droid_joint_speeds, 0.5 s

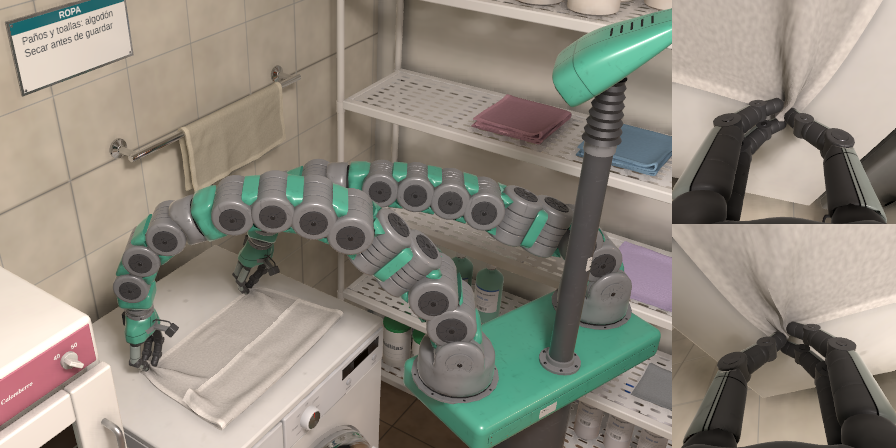R joints -67 23 9 6 -14 24 -46, 573 440 872, 27 14 -95, -17 98 10, 0, tips 0 -6 146, 12 11 147, -12 2 147. L joints 52 16 3 16 -2 22 -109, 442 758 869, 6 0 -100, -60 80 -4, 0, tips 0 8 145, 12 -9 147, -12 -4 147. Camera -899 1138 2051, 71 -46 -53, -55 -84 0

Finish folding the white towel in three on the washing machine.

[0.01, -0.02, -0.01, 0.01, -0.01, 0.01, 0.01, 1.00, 0.000, 0.032, -0.020, 0.000, -0.025, -0.012, 0.000, -0.025, -0.015, 0.00, -0.02, 0.00, 0.00, -0.01, 0.02, 0.00, 1.00, 0.000, -0.003, -0.002, 0.000, 0.002, -0.002, 0.000, 0.002, -0.002]
